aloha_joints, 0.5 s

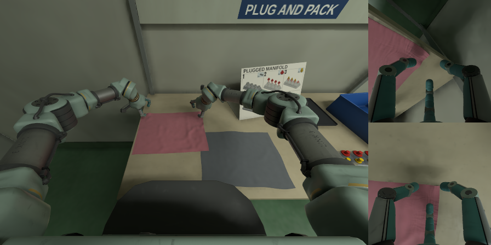R joints 81 18 -101 65 -127 57 -25, 715 -91 48, 48 15 -86, -31 -89 -32, 55, tips 0 -33 146, 29 17 147, -35 20 149. L joints 81 31 -97 62 -122 63 91, 716 255 48, 42 -4 -91, 31 95 10, 54, tips 0 33 147, 34 -20 148, -28 -17 146. Torso joints 389. Base. Head 0 48. Camera 109 1 601, 66 0 -75, 0 -100 0
[1.409, 0.541, -1.694, 1.077, -2.127, 1.094, 1.592, 0.38, 0.000, 0.033, 0.147, 0.034, -0.020, 0.148, -0.028, -0.017, 0.146, 1.420, 0.319, -1.762, 1.132, -2.218, 0.999, -0.433, 0.39, 0.000, -0.033, 0.146, 0.029, 0.017, 0.147, -0.035, 0.020, 0.149, 0.389, 0.000, 0.000, 0.000, 0.001, 0.838]

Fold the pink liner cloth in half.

[1.520, 0.625, -1.726, 1.144, -2.040, 1.198, 1.290, 0.35, 0.000, 0.033, 0.147, 0.029, -0.017, 0.147, -0.028, -0.017, 0.146, 1.527, 0.307, -1.768, 1.471, -2.269, 1.158, -0.269, 0.36, 0.000, -0.033, 0.147, 0.029, 0.017, 0.147, -0.029, 0.016, 0.147, 0.389, 0.000, 0.000, 0.000, 0.000, 0.838]
